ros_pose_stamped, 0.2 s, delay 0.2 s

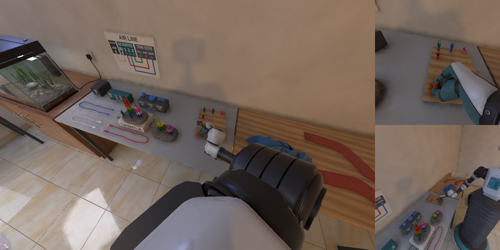R 369 -433 31, 46 21 -87, 42 -91 0, 1, tips 15 35 124, 16 57 126, 7 44 69, -10 41 62, -21 40 56. Base. Head -40 51. Camera 52 -54 705, 48 -40 -78, -64 -77 0
pose: {position: {x: 0.3691, y: -0.4331, z: 0.0309}, orientation: {x: -0.944, y: -0.206, z: -0.253, w: 0.054}}
gripper: {position: 0.0010}
thumb: {thumb_x: 0.0150, thumb_y: 0.0345, thumb_z: 0.1244}
index: {index_x: 0.0164, index_y: 0.0569, index_z: 0.1259}
middle: {middle_x: 0.0065, middle_y: 0.0440, middle_z: 0.0690}
ring: {ring_x: -0.0098, ring_y: 0.0411, ring_z: 0.0617}
little: {little_x: -0.0214, little_y: 0.0399, little_z: 0.0557}
base: {forward: 0.0000, left: 0.0000, turn_left: 0.000}
head: {pan: -0.691, tilt: 0.884}

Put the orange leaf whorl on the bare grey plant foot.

pose: {position: {x: 0.3717, y: -0.4305, z: 0.0588}, orientation: {x: -0.942, y: -0.212, z: -0.253, w: 0.056}}
gripper: {position: 0.0000}
thumb: {thumb_x: 0.0159, thumb_y: 0.0369, thumb_z: 0.1234}
index: {index_x: 0.0163, index_y: 0.0542, index_z: 0.1248}
middle: {middle_x: 0.0066, middle_y: 0.0440, middle_z: 0.0699}
ring: {ring_x: -0.0098, ring_y: 0.0410, ring_z: 0.0619}
little: {little_x: -0.0211, little_y: 0.0403, little_z: 0.0562}
